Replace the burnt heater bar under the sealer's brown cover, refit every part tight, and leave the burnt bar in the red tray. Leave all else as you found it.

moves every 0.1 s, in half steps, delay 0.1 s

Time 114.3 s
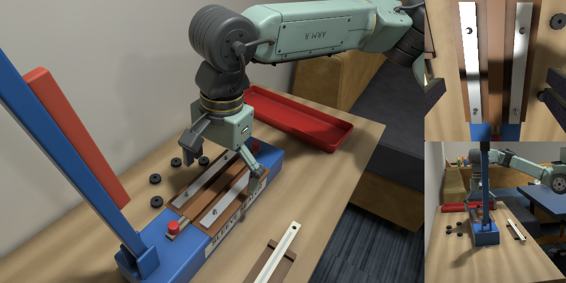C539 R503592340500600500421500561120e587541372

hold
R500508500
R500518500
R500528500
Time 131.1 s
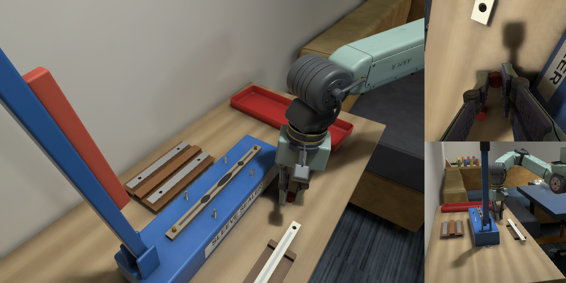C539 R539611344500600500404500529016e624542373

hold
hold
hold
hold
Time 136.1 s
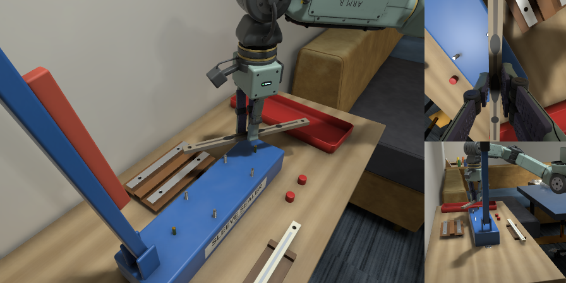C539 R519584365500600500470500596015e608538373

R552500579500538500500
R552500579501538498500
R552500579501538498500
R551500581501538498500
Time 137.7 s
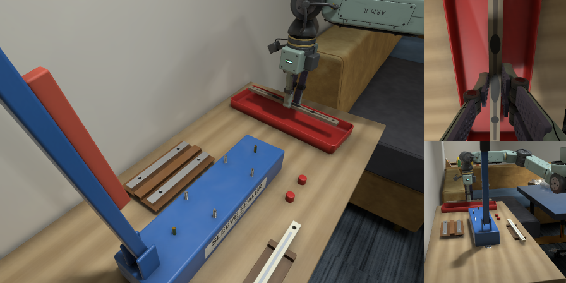C539 R552599416500600500571500571015e631544372

hold
R498510499
R497524501
R499538502
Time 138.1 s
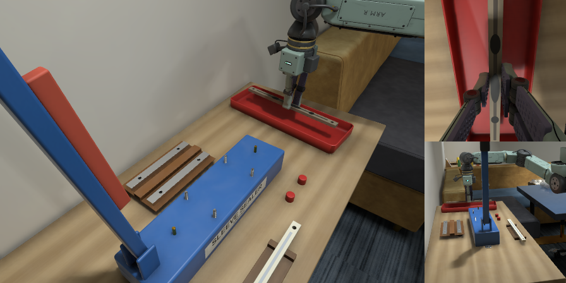C539 R552601416500600500571500571015e631544372

R500542500
R501536498
R500524500
R500510500
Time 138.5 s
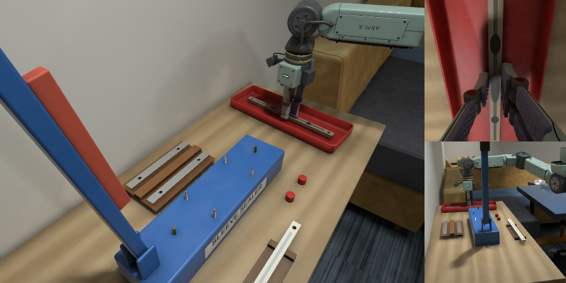C539 R552609416500600500571500571015e631548373

hold
R500500500
hold
R500500500500500500515
R500498500
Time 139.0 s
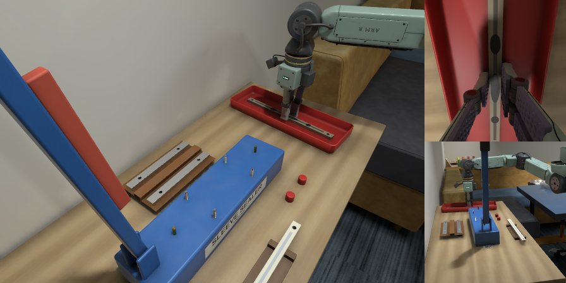C539 R552610416500600500571500571015e631549373

hold
hold
R500498500
hold
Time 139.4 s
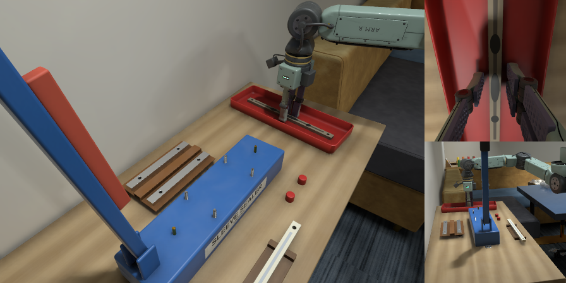C539 R552609416500600500571500571031e631548373

hold
R500484500500484500500
R498464499500468500500
R498434495500462500500
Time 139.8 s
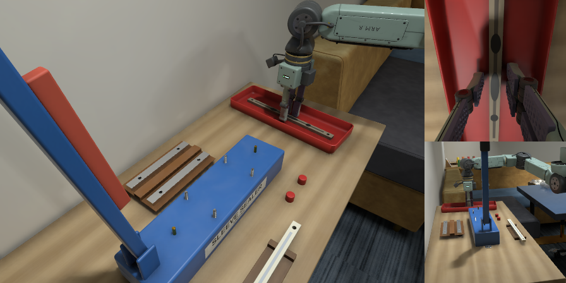C539 R551608416500600500568500574031e631548373

R497410488500464500500
R490406465500462500500
R482424439500462500504
R473454415501464498500
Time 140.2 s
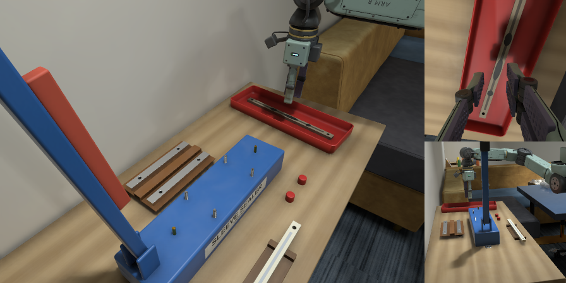C539 R550591412499600500544500590031e630541371

R469478400500464500500
R467494395498462499500
R467498395498464499500
R468500393498464499500
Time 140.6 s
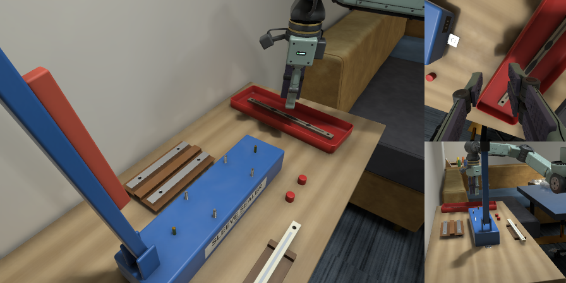C539 R544584392500600501518499598035e631537369

R468500393498462499500
R466502392497462501500
R465502394497464501500
R467500395498464499500
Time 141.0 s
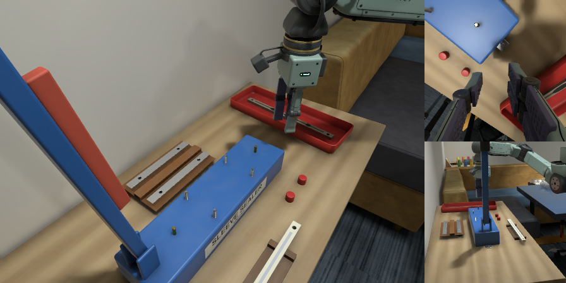C539 R537584369500600501490499600035e627536370

R467500395500462500500
R468502393497462501500
R467500395497464501500
R465500394498464499500e418512511
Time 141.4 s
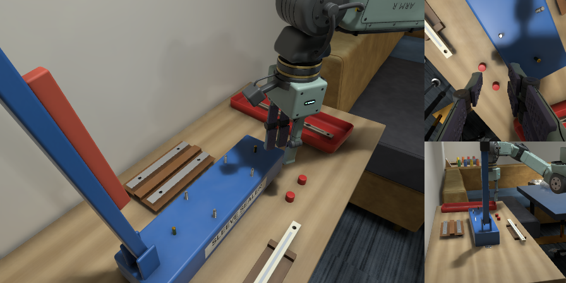C539 R531584346500600501463499593035e617534371

R467500395498464499500e408526513
R468500393497462501500e406516503
R469502395499464502500e410496489
R469508395500464500500
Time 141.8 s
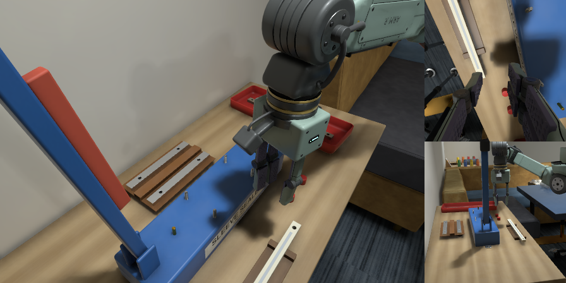C539 R524584323500600500439500579035e598536372

R467520399500464500500
R473548419497474501500
R483572446497488501500
R493568472
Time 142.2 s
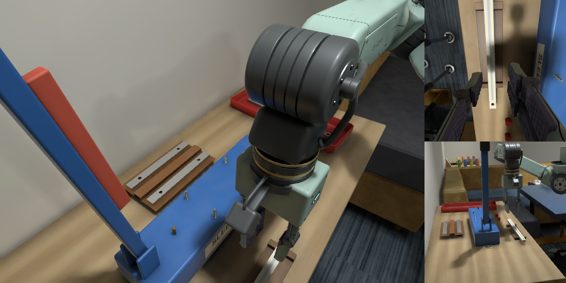C539 R517589303500600501422500562035e579535368

R497546492
R500524500
hold
R500500500500500500500
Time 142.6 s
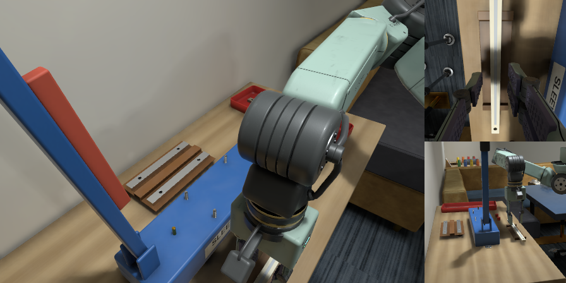C539 R517600299500600500421500561035e575539368

hold
R499502502
R501514503
R501528503
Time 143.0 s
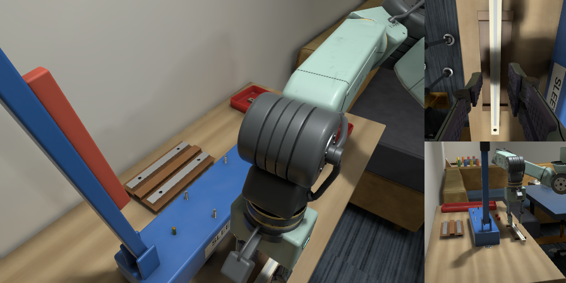C539 R516601299500600500421500561035e575539368

R502534501
R500530500500500500474
R500520500
hold
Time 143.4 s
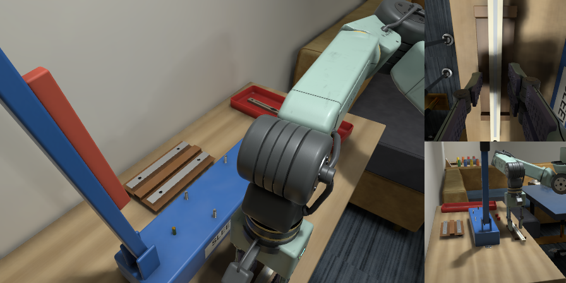C539 R517607299500600500421500561033e574542369

R500502500
hold
hold
hold
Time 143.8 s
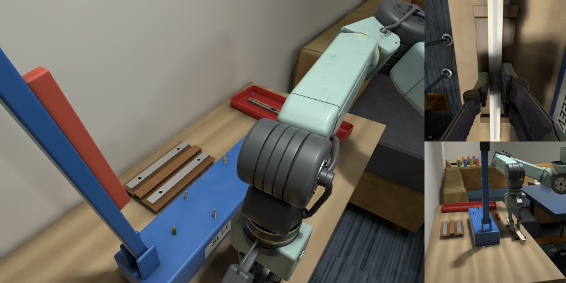C539 R517608299500600500421500561016e574542369

hold
R500486500
R500468500
R500440500
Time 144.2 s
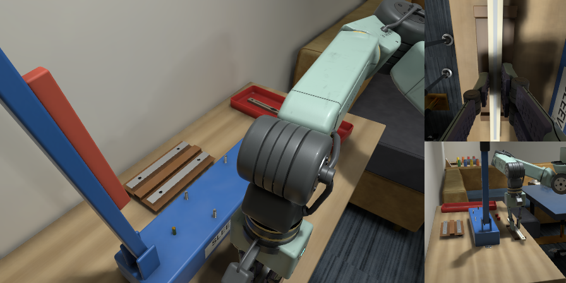C539 R517606299500600500421500561016e574542369

R500420504
R499416517
R499422537
R496448566
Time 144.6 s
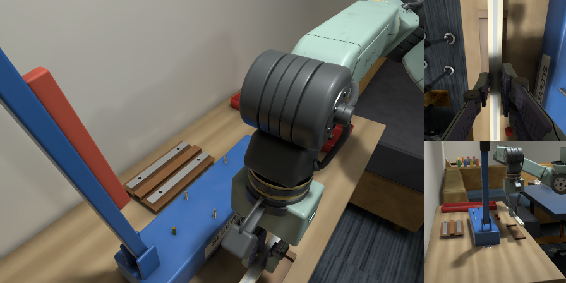C539 R516589302500600500421500561015e577536368

R494476590
R493494602
R489498601
R474500596
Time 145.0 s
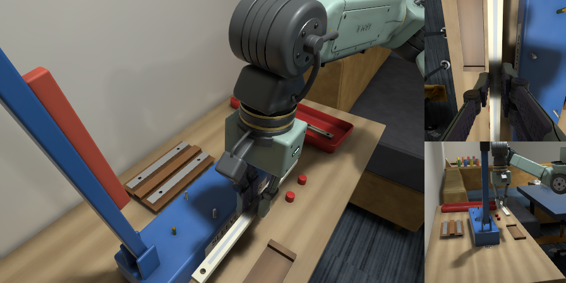C539 R515584321500600499421501561015e587538371

R458502586
R448510571
R446516550
R464524525
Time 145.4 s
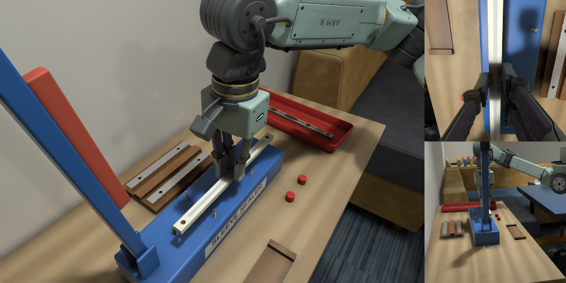C539 R506585337501600499421501561015e588542373

R482528510
R495518502
hold
hold
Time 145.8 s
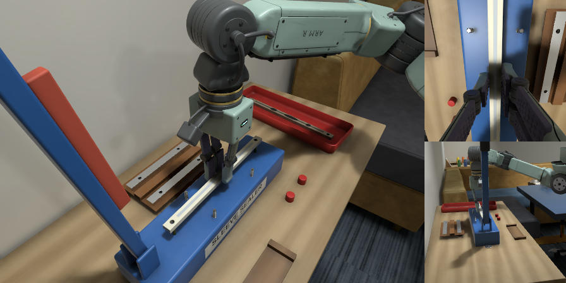C539 R503589340500600500421500561015e585544373

R500506500
R502512501
R502516501
R501514498
hold
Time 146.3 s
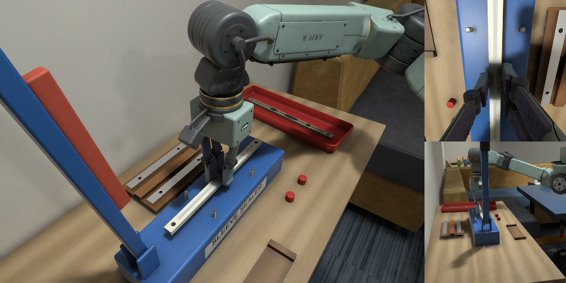C539 R503592340500600500421500561015e585545373

R500502500
hold
hold
R500506500
R498512499
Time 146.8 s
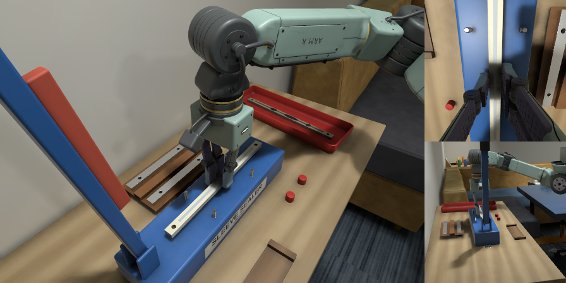C539 R503593340500600500421500561015e586545374

R498514499499500502500
R500512500
R500508500
hold
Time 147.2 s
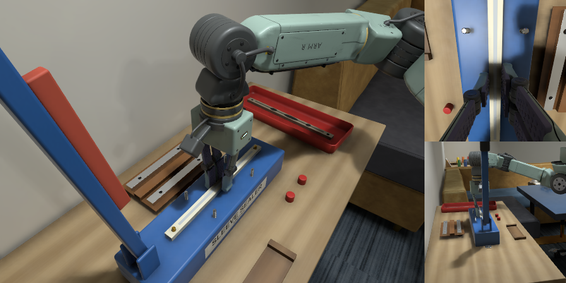C539 R503595340500600500421500561016e586547374

hold
R500500500500500500517
R500498500
hold
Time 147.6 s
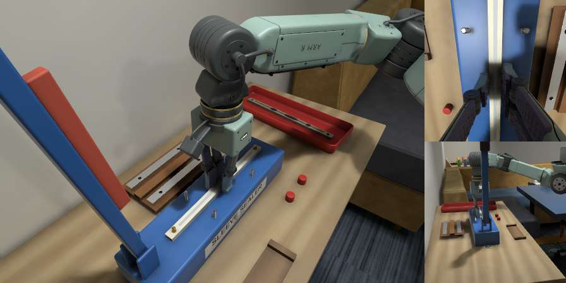C539 R503596340500600500421500561017e586547374

R500498500
hold
hold
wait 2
R500486500500486500500
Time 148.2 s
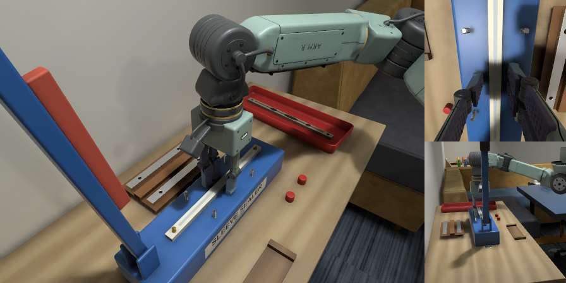C539 R503595340500600500421500561033e586547374

R502470501500472500500
R514454502500466500500
R530448503500466500500
R559460505500464500500
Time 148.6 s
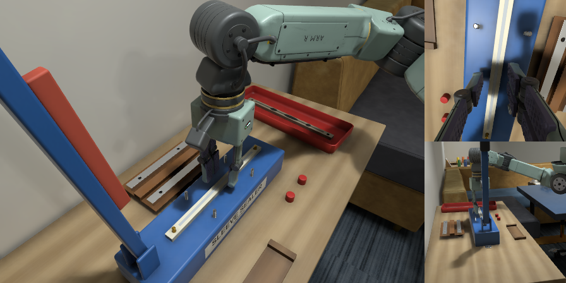C539 R504590340500600500412500548033e586545374

R584482508500464500500e584488508
R600500513500464500500e600494507
R599508510501466498500e599508506
R591528509499466497500e597508500
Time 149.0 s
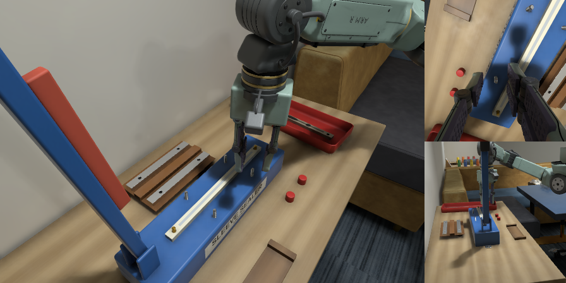C539 R520584342499600500403499523033e602544375

R582550509499466497500e591516498
R557570506500466500500
R531580503500466500500
R513566501499464497500
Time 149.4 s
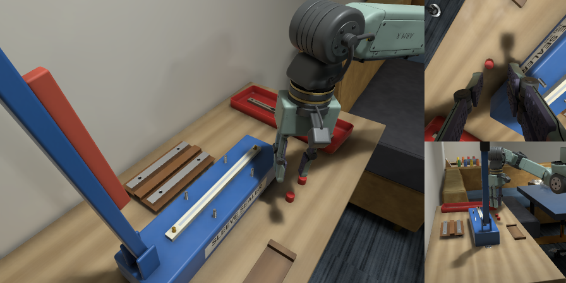C539 R537594344499600500400499497033e620549376

R506544501499466497500
R501520498500480500500
R500506500
hold
